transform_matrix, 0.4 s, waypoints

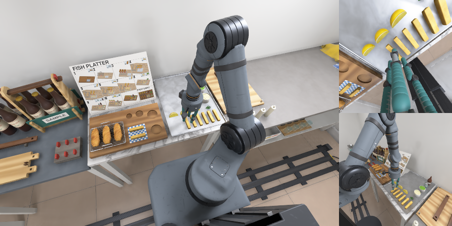R 410 -77 60, -1 0 -100, 1 -100 0, 35. Base. Camera 7 148 802, 53 -15 -84, -27 -96 0
matrix: 1.000 0.010 -0.007 0.410 0.010 -1.000 0.003 -0.077 -0.007 -0.003 -1.000 0.060; gripper: 0.035
base: 0.000 0.000 0.000

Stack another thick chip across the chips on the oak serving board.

matrix: 1.000 0.009 -0.001 0.410 0.009 -1.000 -0.001 -0.080 -0.001 0.001 -1.000 0.022
